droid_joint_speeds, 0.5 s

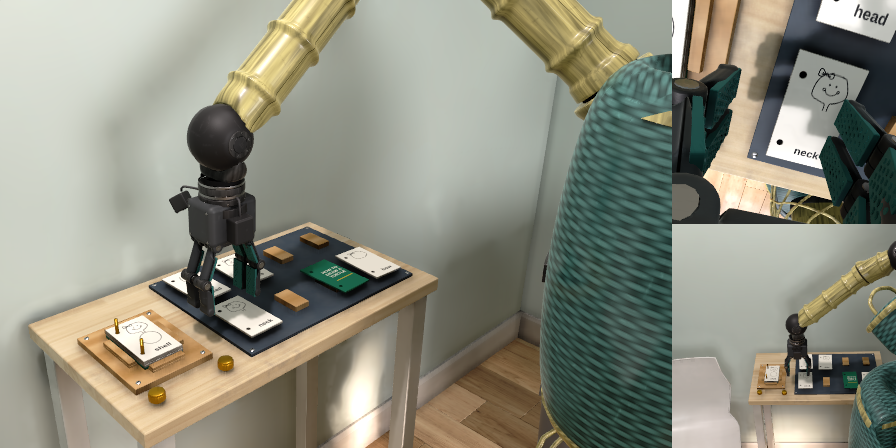R joints 132 0 48 105 -47 -49 90, 623 159 62, 1 1 -100, -31 -95 -1, 70. Torso joints 450. Camera 119 872 551, 38 -83 -40, -90 -43 3

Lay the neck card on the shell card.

[0.04, 0.04, -0.05, 0.13, -0.04, 0.08, 0.04, 0.37, -0.002]
